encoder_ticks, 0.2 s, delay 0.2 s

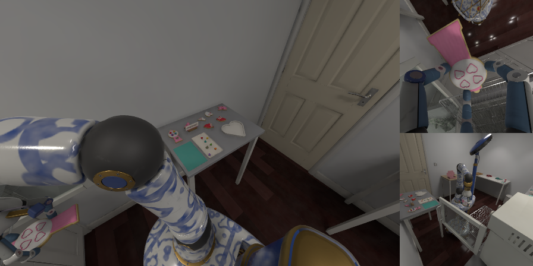R joints -15 7 24 95 -3 78 -64, 386 236 259, 2 0 -100, -22 97 0, 71, tips 0 -42 146, 41 23 147, -35 22 146. Torso joints 496. Base. Head -58 43. Camera -16 81 677, 39 -63 -68, -85 -53 0
1881,2127,2318,3125,2012,2937,1319,71,0,-42,146,41,23,147,-35,22,146,496,0,0,2048,1387,2532

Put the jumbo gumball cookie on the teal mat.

1988,2048,2227,3222,2043,2917,1263,56,0,-33,145,27,13,144,-28,20,145,496,0,0,2048,1388,2532
